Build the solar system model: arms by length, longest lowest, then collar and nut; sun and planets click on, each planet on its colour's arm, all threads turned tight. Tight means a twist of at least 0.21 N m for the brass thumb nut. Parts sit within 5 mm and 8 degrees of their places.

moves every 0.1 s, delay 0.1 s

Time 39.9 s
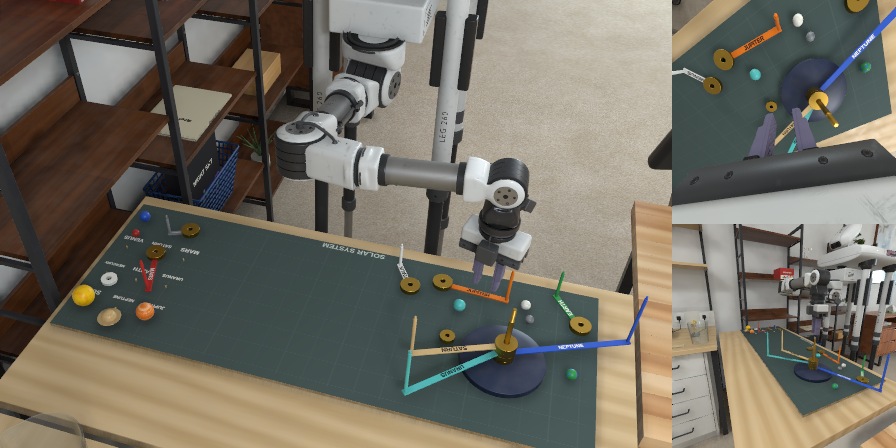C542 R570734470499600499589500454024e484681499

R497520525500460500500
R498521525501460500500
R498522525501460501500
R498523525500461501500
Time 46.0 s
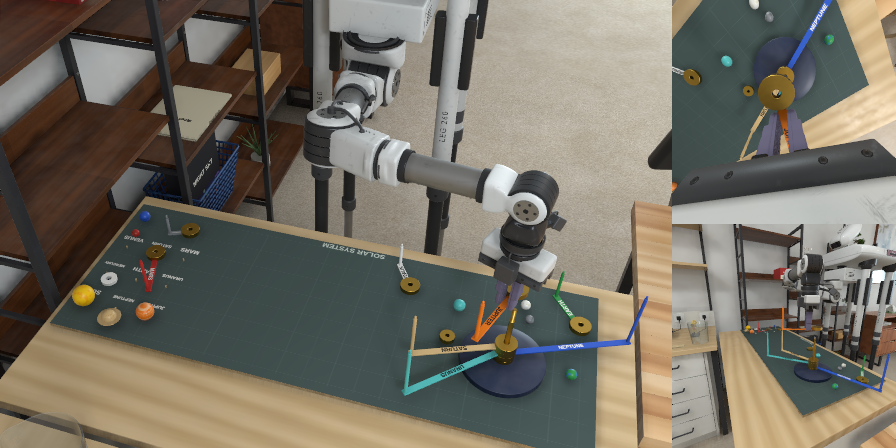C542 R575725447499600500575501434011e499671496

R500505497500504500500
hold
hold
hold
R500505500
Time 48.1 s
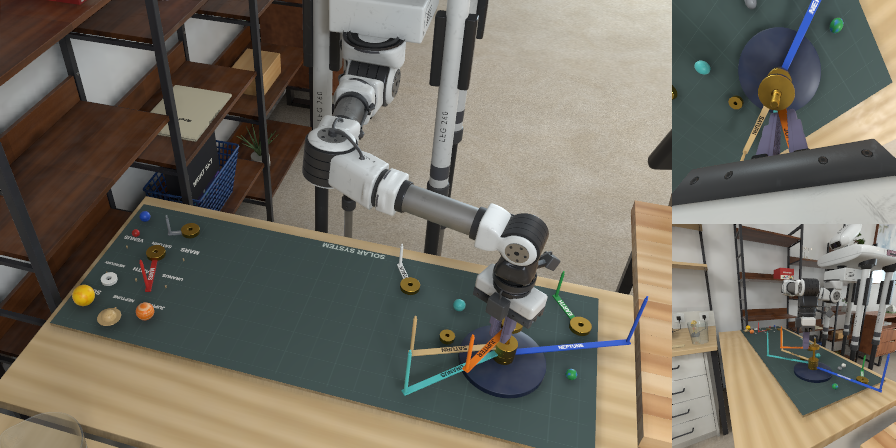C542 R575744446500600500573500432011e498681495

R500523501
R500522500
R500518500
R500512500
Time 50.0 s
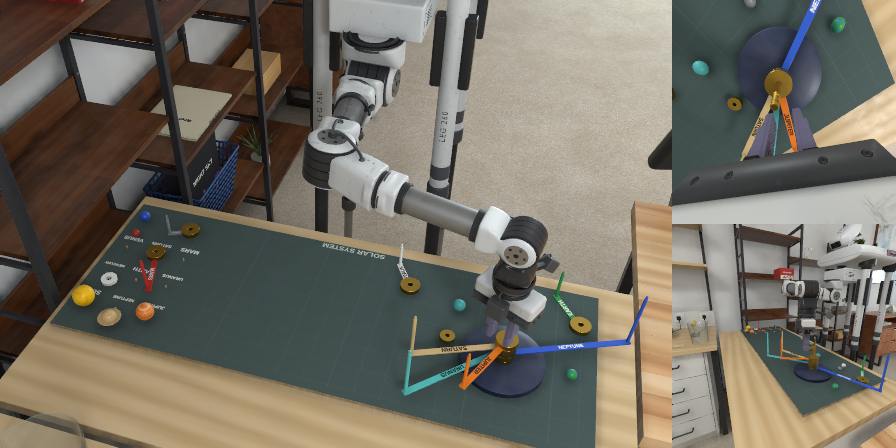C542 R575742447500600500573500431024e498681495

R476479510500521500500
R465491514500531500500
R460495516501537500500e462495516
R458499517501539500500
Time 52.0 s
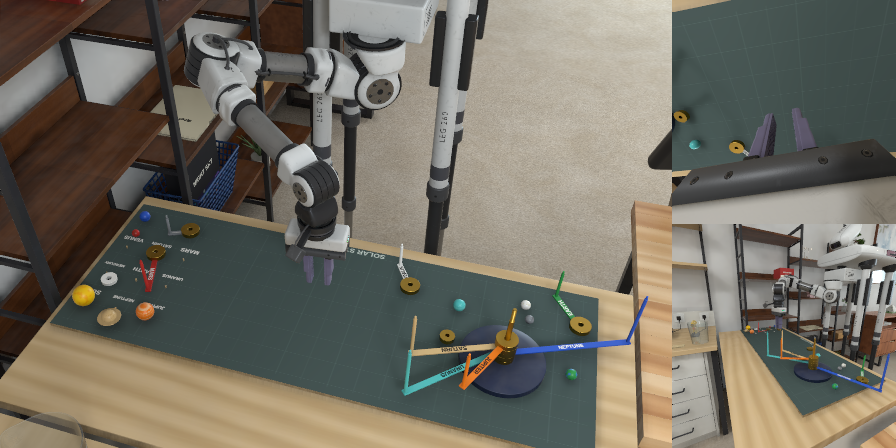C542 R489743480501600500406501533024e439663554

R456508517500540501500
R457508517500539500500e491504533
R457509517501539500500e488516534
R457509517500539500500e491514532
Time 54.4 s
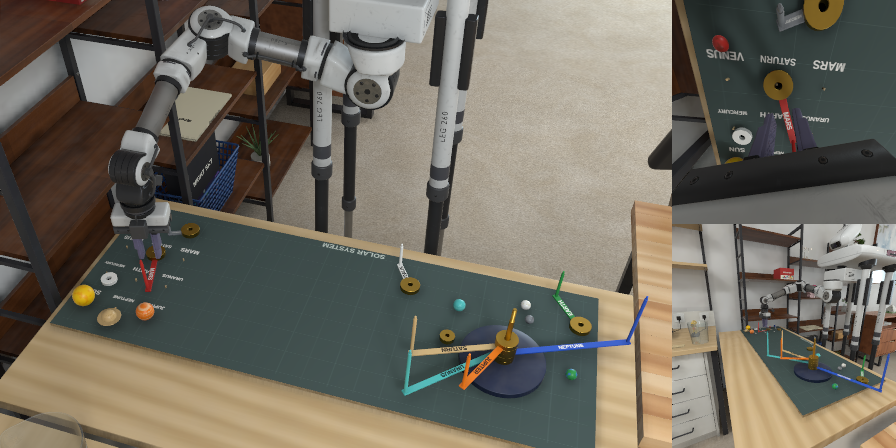C542 R402762514500600500600500505024e433671594

hold
R500504500
R500509500
R501513500
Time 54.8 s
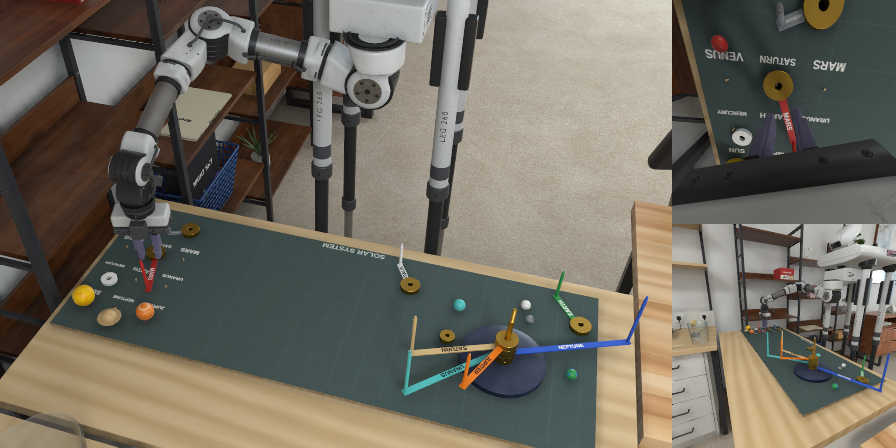C542 R402763514500600500600500505024e432671594

R501514500
R501513500
R500511500
R499508500
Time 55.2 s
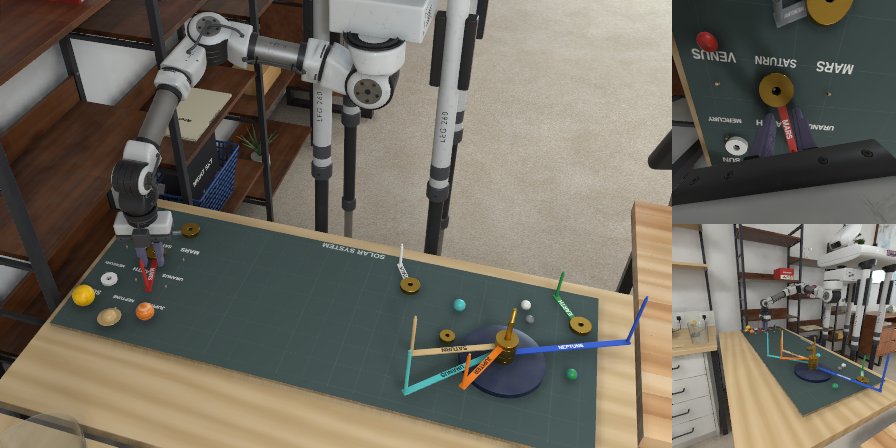C542 R402769514500600500600500505024e432675593

R500505500
R500502500
hold
R500500500500500500476
hold
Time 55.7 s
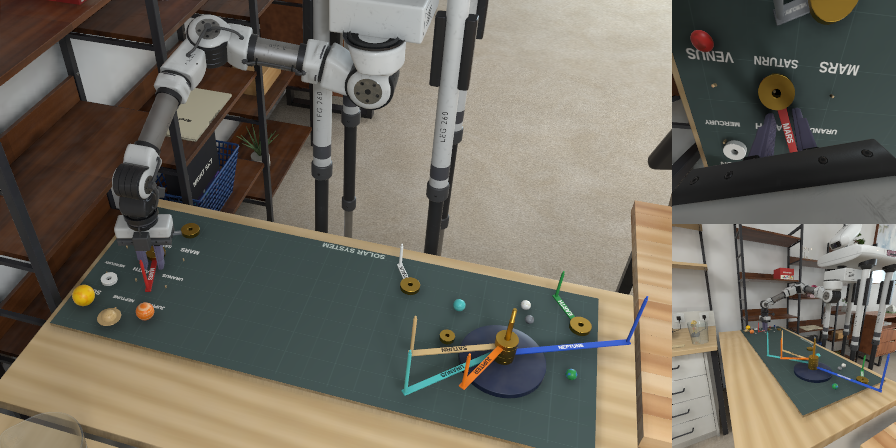C542 R402771514500600500600500505024e431675593

hold
hold
hold
hold
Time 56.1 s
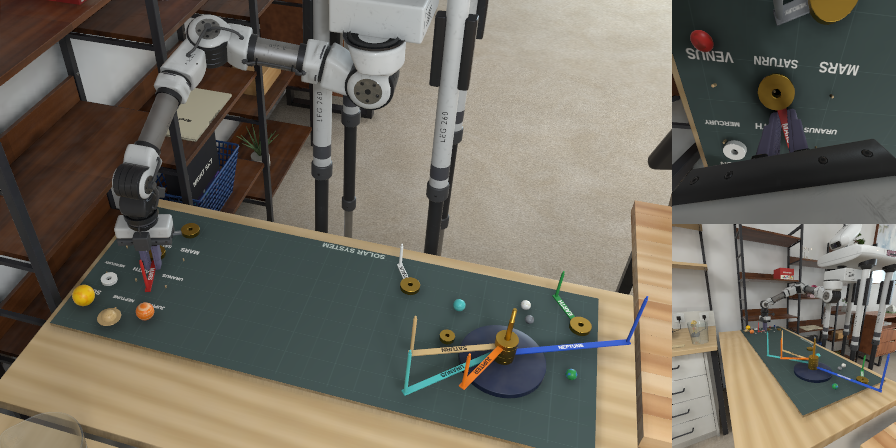C542 R402771514500600500600500505011e431675593

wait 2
R500497500
R501492500
R503483499500497500500
R508475497500492500500
R517470493500482500500
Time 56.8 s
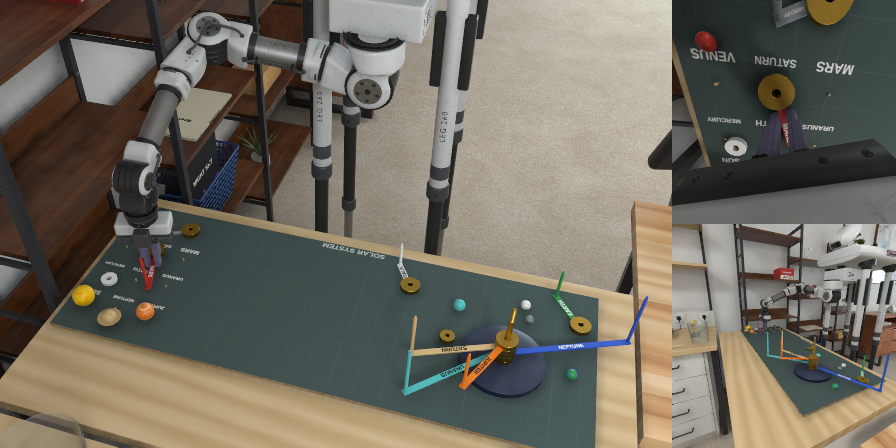C542 R402767514500600500600500506011e432673594

R528469488500473500500
R535472485501466500500
R539476484501461500500
R541480483500459500500
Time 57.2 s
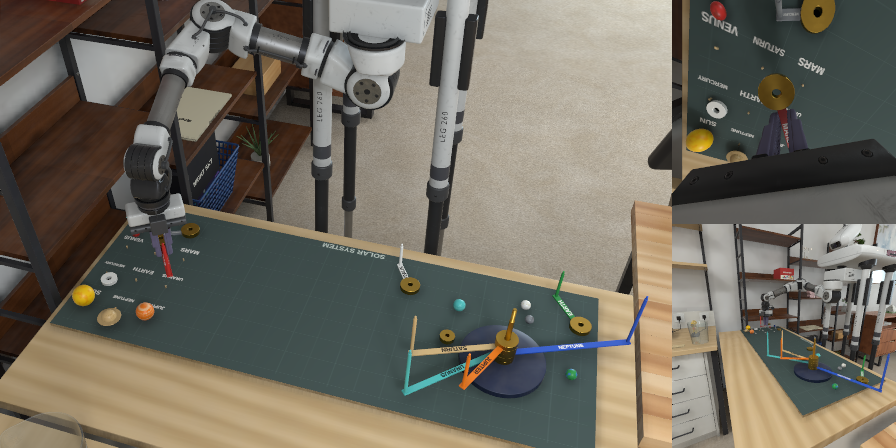C542 R415754509499600500588501547011e434665593

R541482483500459500500
R541484483500459500500
R542486483500459500500e499500489
R542487484500459500500
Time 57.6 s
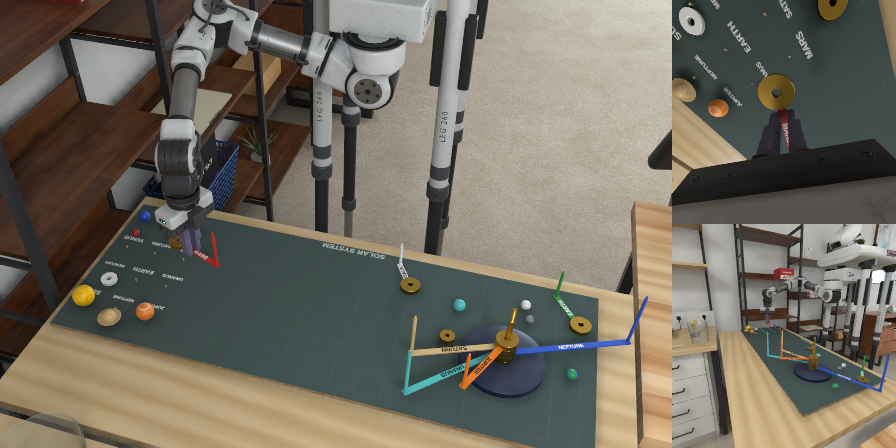C542 R430747503499600499553501585011e435663591

R542487483500459500500
R542488483500459500500
R542489483500458500500
R542490483501458500500
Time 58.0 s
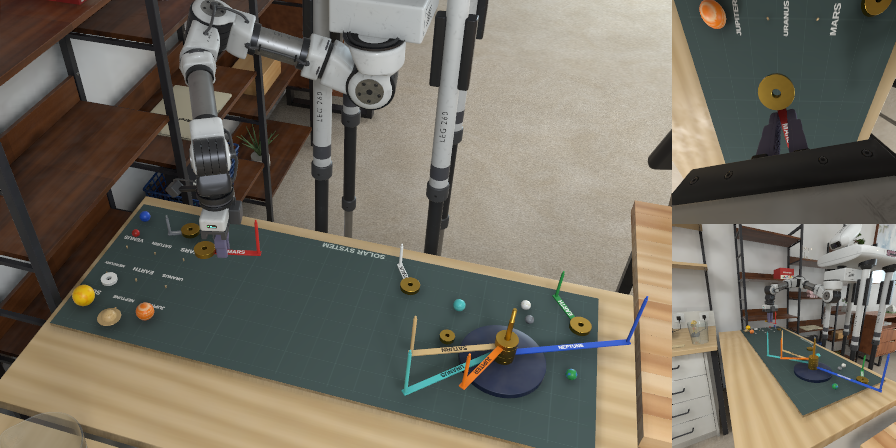C542 R448742496500600499496501600011e434663585

R542490483500458500500
R542490483500459500500
R542490483500459500500
R542491483500458500500
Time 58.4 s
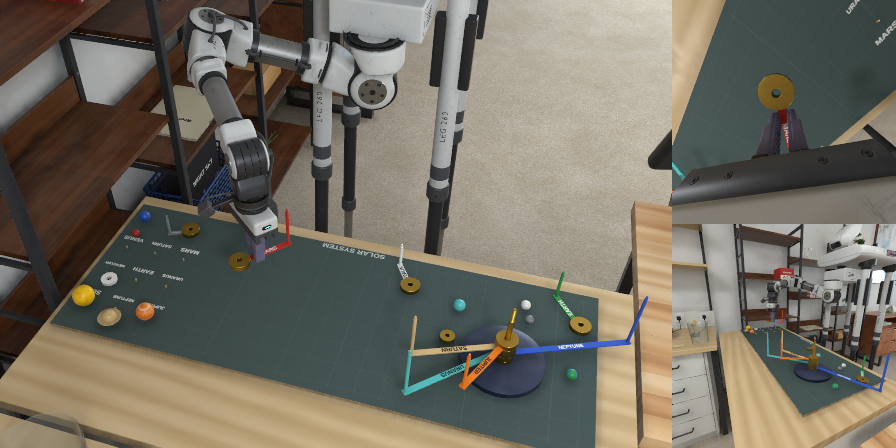C542 R467737489500600500434500575011e435663571

R541492483500458500500
R542492483500458500500
R542492483500459500500
R542492483500459500500
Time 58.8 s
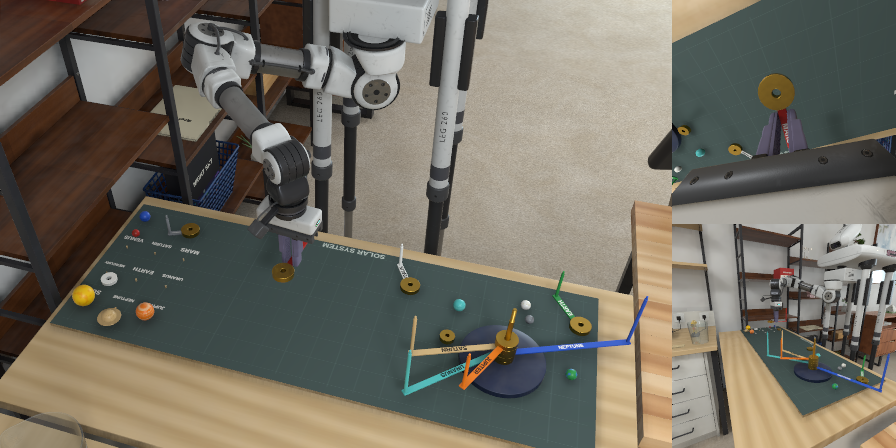C542 R483734483500600500405500530011e436664560

R541492483500458500500
R542493484500458499500
R542494484500458499500
R542494483499458500500
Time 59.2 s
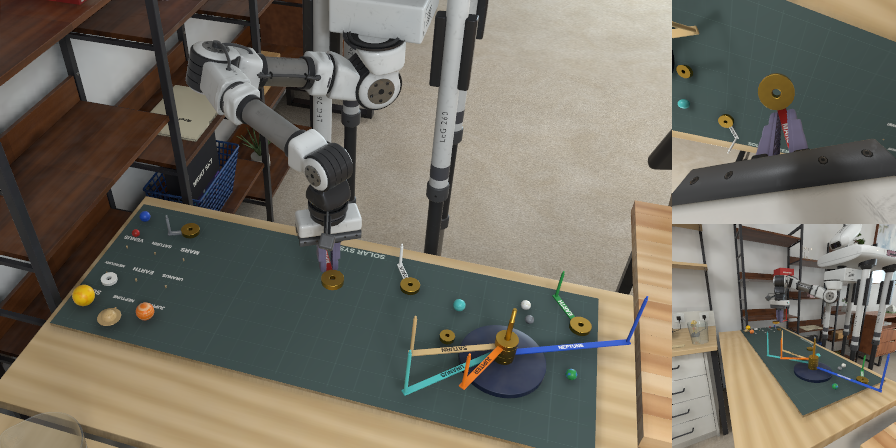C542 R503731475500600501407501463011e443667541

R541494483499458500500
R541494483500459500500
R542494483500459500500
R542494483500458500500
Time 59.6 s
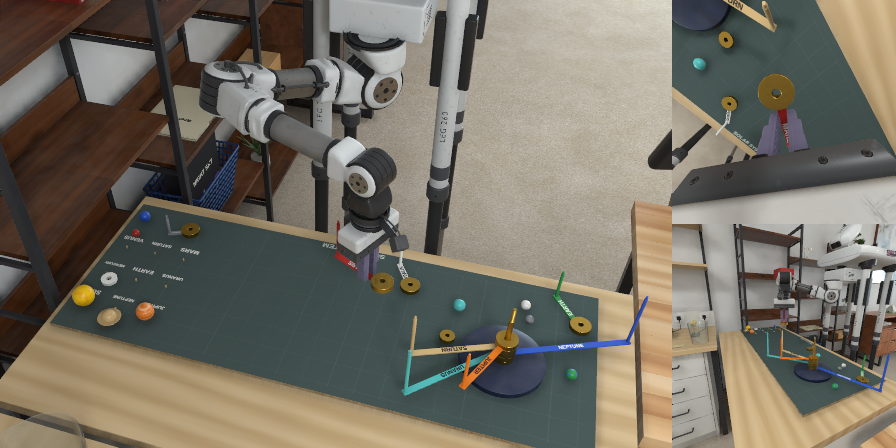C542 R520729468500600501444500417011e453669526

R542494483500458500500
R542495483500458499500
R542496482499458499500
R541496482499458500500
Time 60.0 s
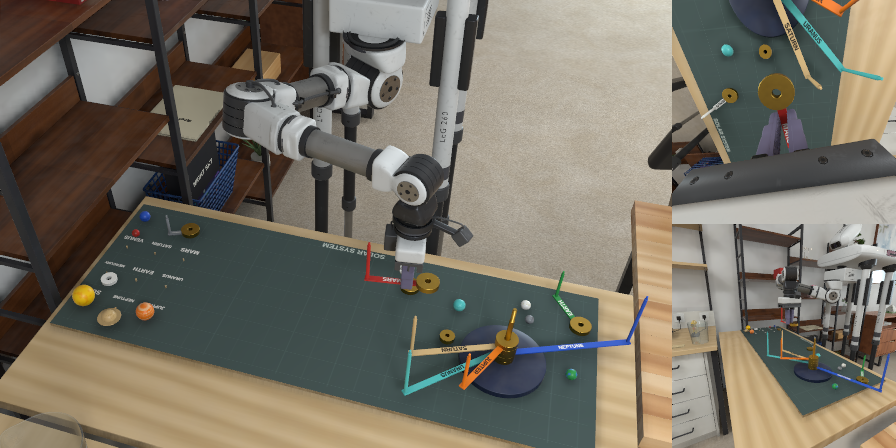C542 R536727462500600501495501400011e462671515

R541496483500458500500
R542496483500458500500
R542497483500458500500
R542497483499458500500
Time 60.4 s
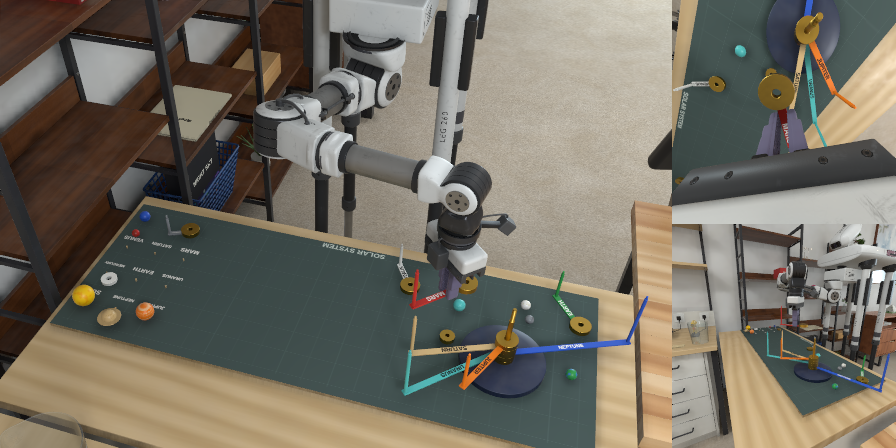C542 R556725454499600500559501419011e482674502

R542498483500458499500
R540499484500460499500
R536501485500463500500
R529502488499470500500
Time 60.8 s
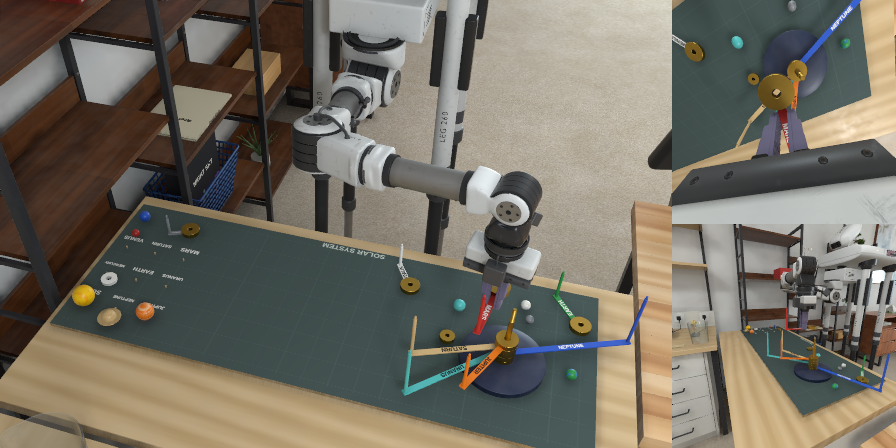C542 R573725447499600500594501466011e499676496

R521502491499479500500
R512502494500487500500
R506503497500493500500
hold
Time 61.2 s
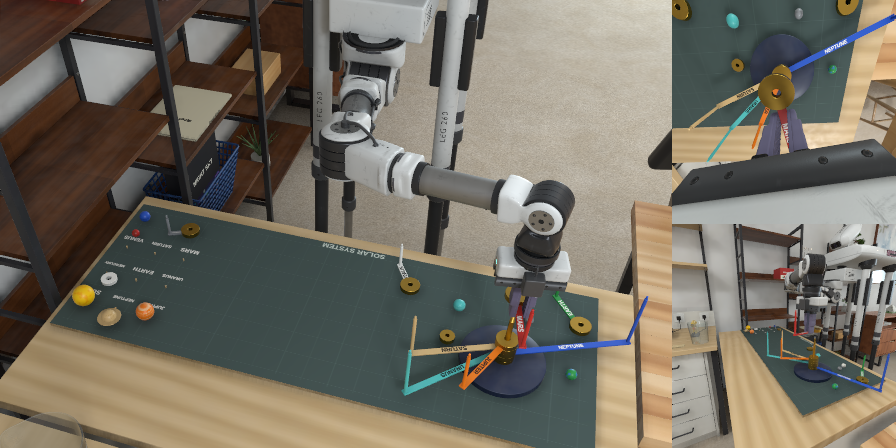C542 R580726444499600500600501493011e506677494

hold
hold
R501504501
R501510501501500499500
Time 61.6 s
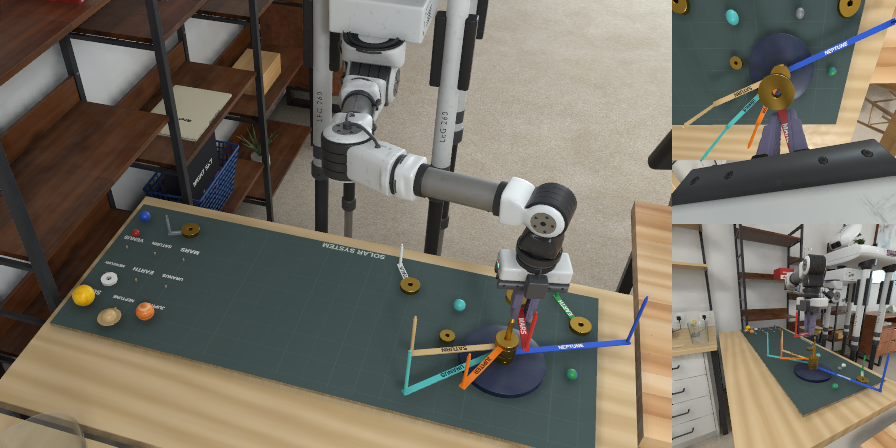C542 R581727444499600499600501494011e505677494

R500513500
R499512500
R500510500
R500509500
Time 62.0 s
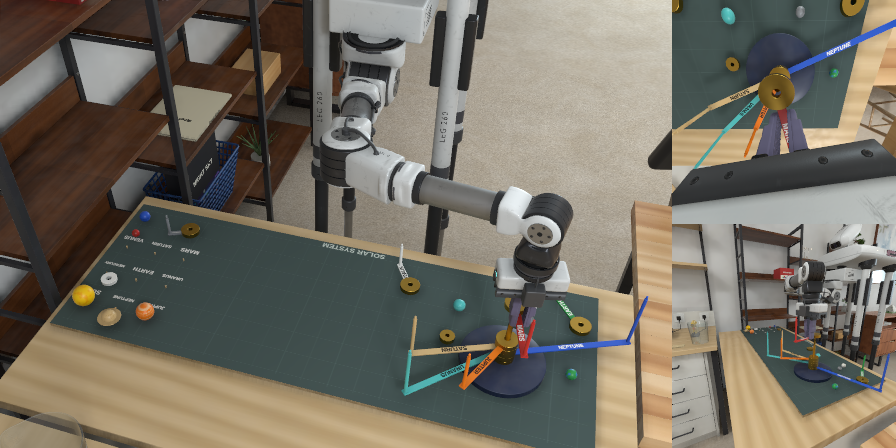C542 R581732444500600500600500494011e505679494

R500510500
R500512500
R500513500
R500512500
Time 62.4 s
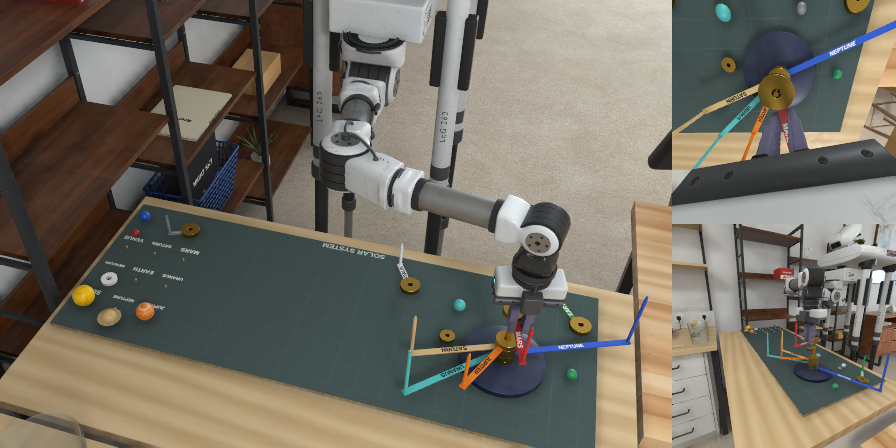C542 R581736444500600500600500494011e505682493

R500510500
R500508500
R500508500
R500509500
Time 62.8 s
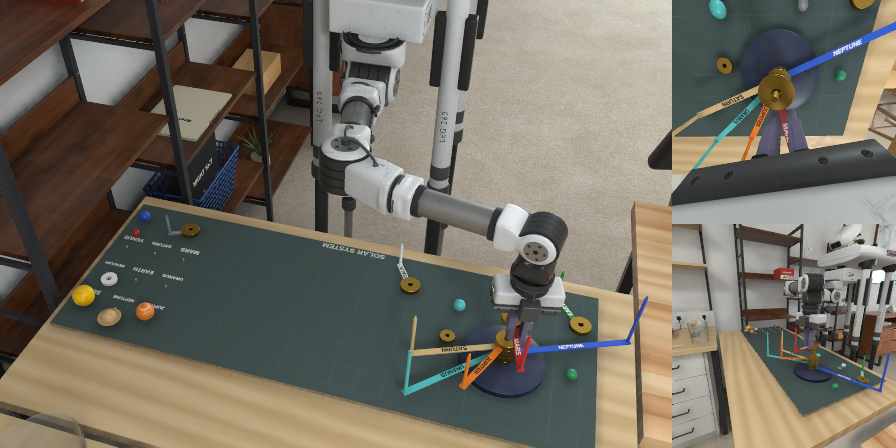C542 R581741444500600500600500494011e504684493

R500515501
R500520501
R500524500
R500523500
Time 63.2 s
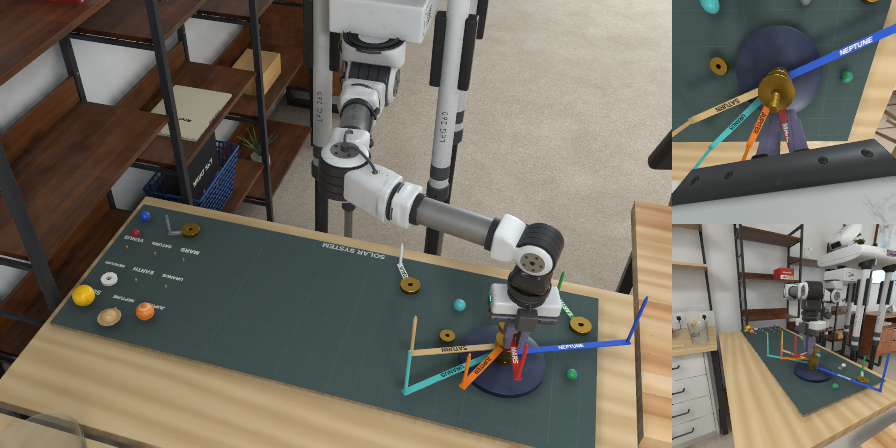C542 R581747444499600500600501494011e504687493

R500516500
R500508501500500500513
hold
hold
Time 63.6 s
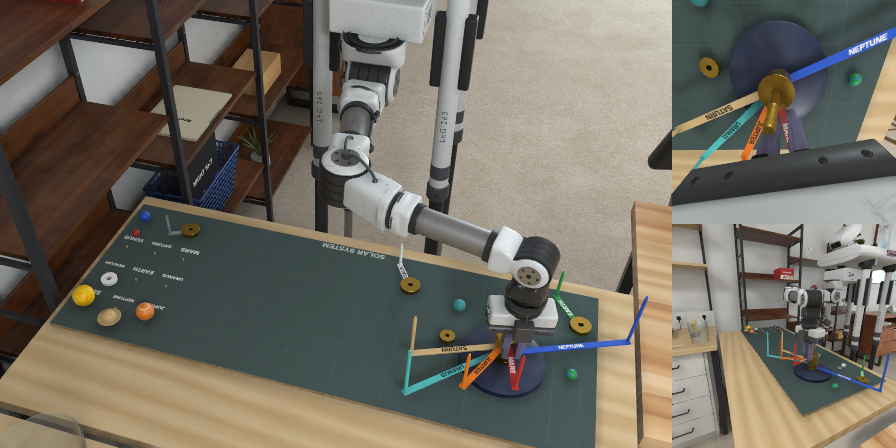C542 R581753444500600500600500494011e504690493

hold
hold
R500500500
hold
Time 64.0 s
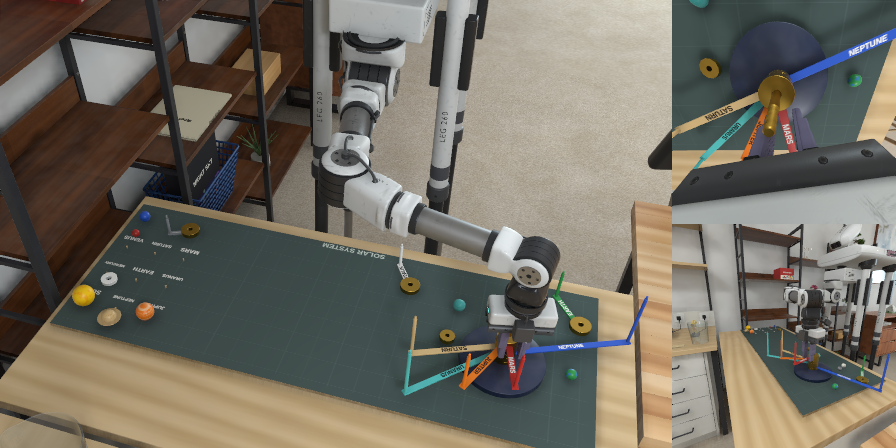C542 R581753444500600500600500494024e504690493

hold
R500498500
R500494500
R500487500
R500479500
R500468500
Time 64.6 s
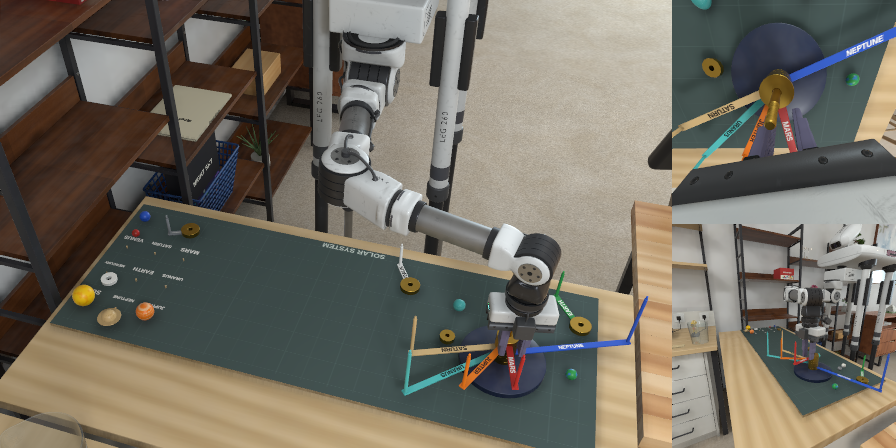C542 R581751444499600500600501494024e504689493

R501459500500500500531
R505455503500499500500
R512458508500497500500
R523471516500494500500
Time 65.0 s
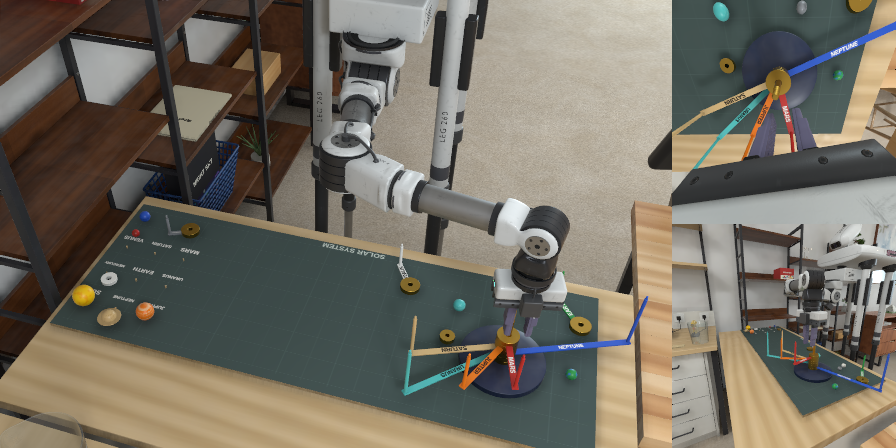C542 R582735445500600500600500495028e505681493

R533487523500491500500
R542504528500489500500e524505497
R547517532500488500500
R547528532500488500500
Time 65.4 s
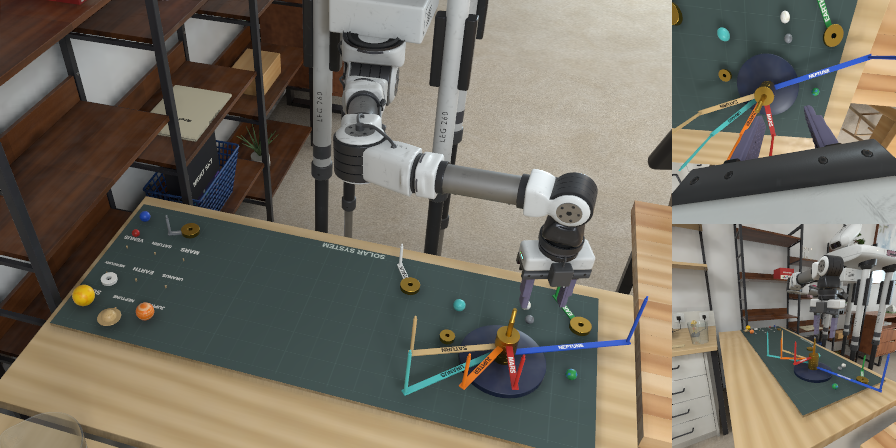C542 R597729455500600500600500509055e516679493

R545534531500489500500
R542540529500489500500
R538543527500490500500
R531542521500492500500
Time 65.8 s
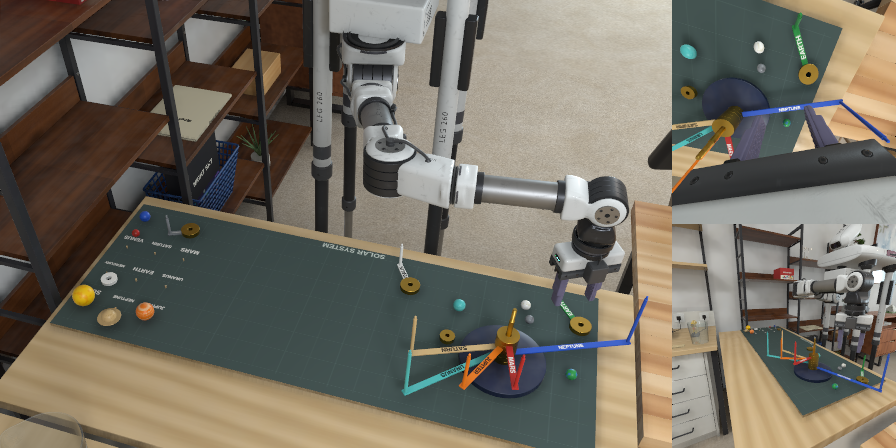C542 R613742467499600500597501523055e526685492

R523538516500494500500
R515531510500496499500
R508524506
R504515502
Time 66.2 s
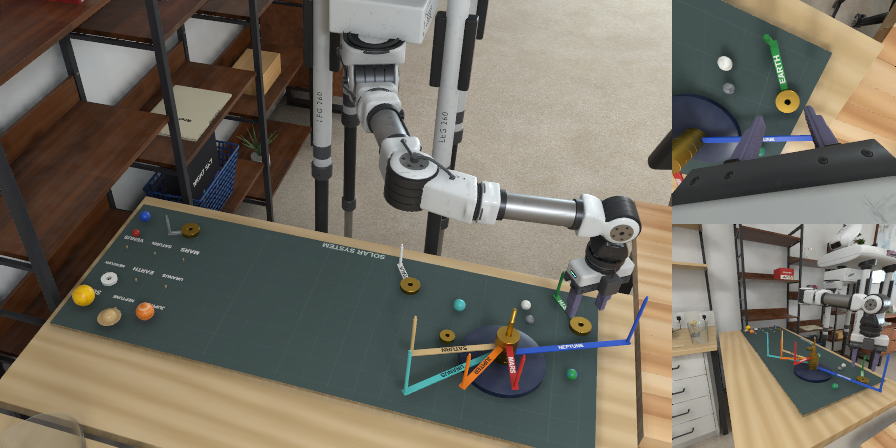C542 R624759474500600500595501533055e535694493

R501508501
R500503500
hold
hold
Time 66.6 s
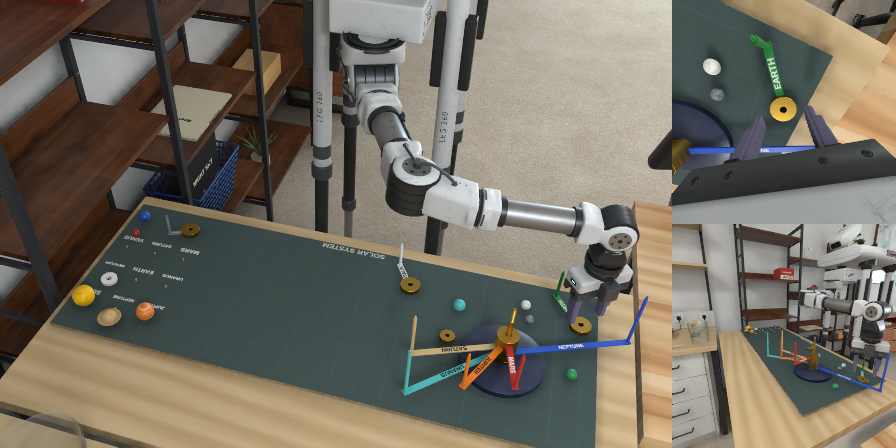C542 R624762475500600500595500533055e535695493

R500504500500499500500
R499509500
R499513500
R499514499
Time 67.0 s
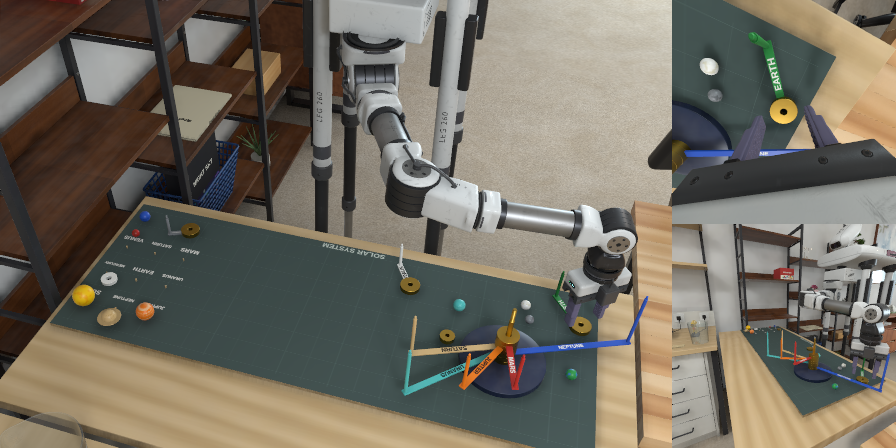C542 R624764475500600500594500533055e535696493

R500513500
R500511500
R500507500
R500505500
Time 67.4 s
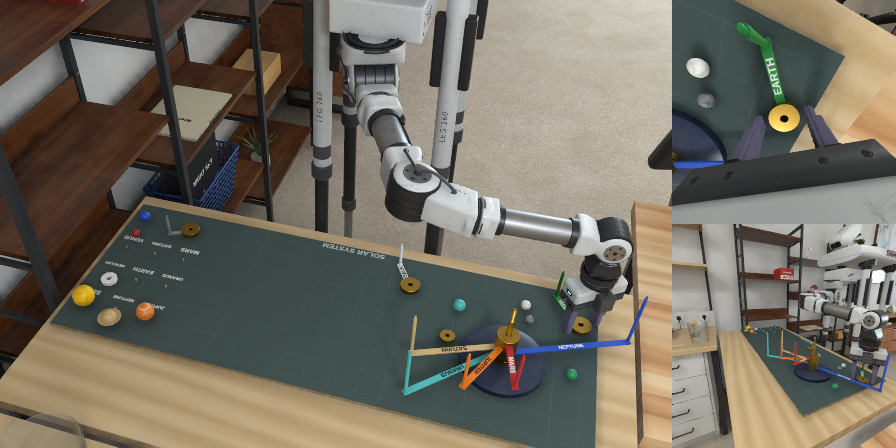C542 R624770475500600500594500533055e535699493

hold
hold
R500499500499500500460
R500499500499500500460
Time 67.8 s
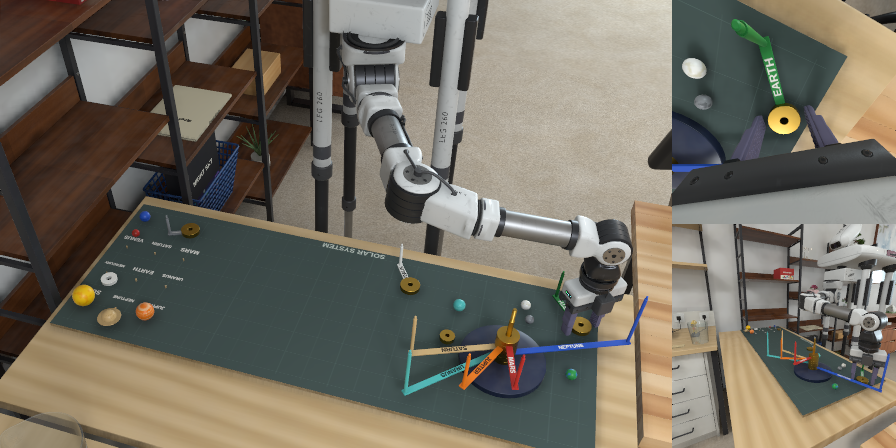C542 R624770475500600500594500533055e535699493

R500500500500500500460
hold
R500500500500500500460
R500500500500500500490
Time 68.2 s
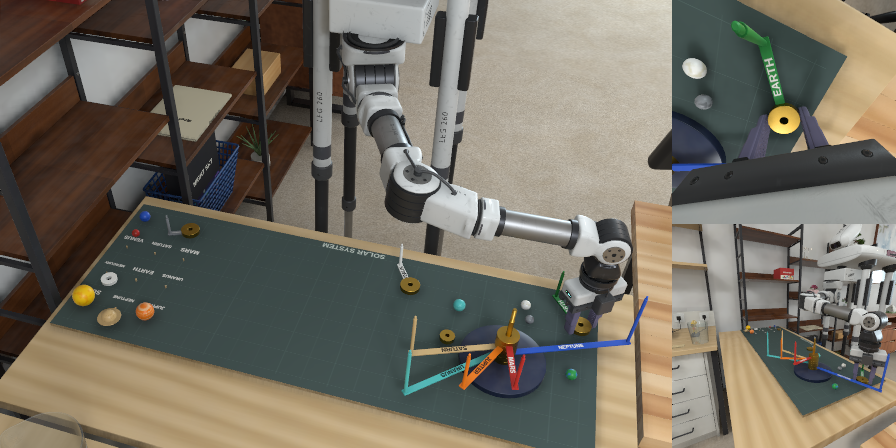C542 R624770475500600499594500533041e535699493

R500500500500500500490
R500500500500500500490
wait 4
R500497500
R500494500
R500486499
R499477499500501500500
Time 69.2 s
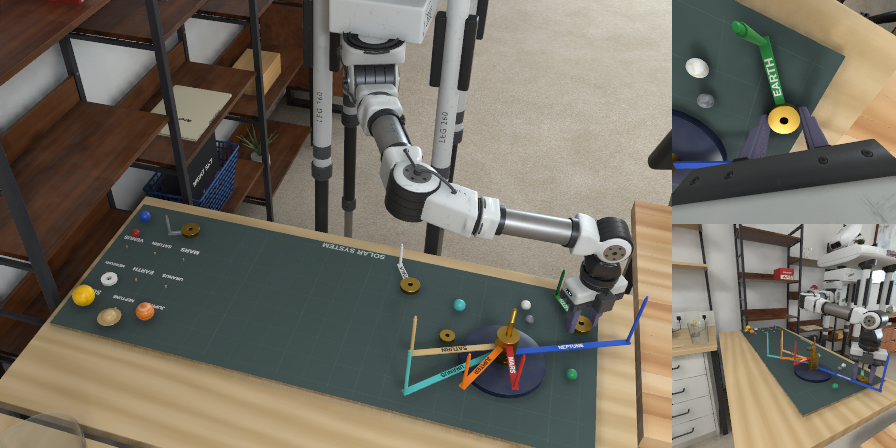C542 R624768475500600499594500533041e535697493

R497464499500504500500
R494454497500507500500
R488448494500513500500
R481448491500520500500
